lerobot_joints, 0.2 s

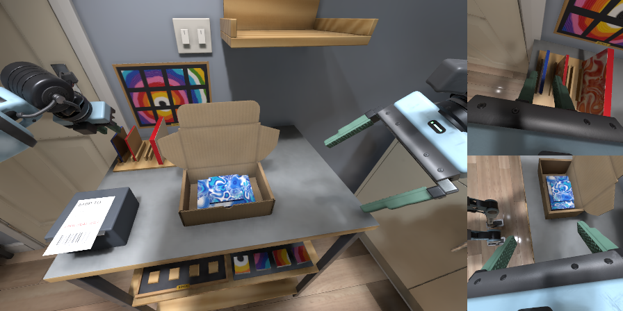R joints 120 79 -54 131 -62 74 -40, 401 -234 997, 24 59 -77, 95 2 31, 110. L joints 122 41 -72 79 -117 74 36, 737 294 925, 61 -1 -79, -2 -100 0, 29. Torso joints 282. Base. Camera 235 -13 1193, 76 -12 -64, -15 -99 0
{"right_j1.pos": 119.7, "right_j2.pos": 78.6, "right_j3.pos": -54.5, "right_j4.pos": 131.2, "right_j5.pos": -61.9, "right_j6.pos": 74.4, "right_j7.pos": -40.1, "right_grip.pos": 100, "left_j1.pos": 121.8, "left_j2.pos": 41.1, "left_j3.pos": -72.2, "left_j4.pos": 78.9, "left_j5.pos": -117.4, "left_j6.pos": 74.3, "left_j7.pos": 35.8, "left_grip.pos": 26, "t1.pos": 282.4, "forward.pos": 0.0, "left.pos": 0.0, "turn_left.pos": 0.0}

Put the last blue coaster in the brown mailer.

{"right_j1.pos": 119.7, "right_j2.pos": 78.6, "right_j3.pos": -54.5, "right_j4.pos": 131.2, "right_j5.pos": -61.9, "right_j6.pos": 74.4, "right_j7.pos": -40.1, "right_grip.pos": 100, "left_j1.pos": 121.3, "left_j2.pos": 40.3, "left_j3.pos": -72.5, "left_j4.pos": 77.2, "left_j5.pos": -117.7, "left_j6.pos": 73.2, "left_j7.pos": 35.2, "left_grip.pos": 26, "t1.pos": 282.4, "forward.pos": 0.0, "left.pos": 0.0, "turn_left.pos": 0.0}
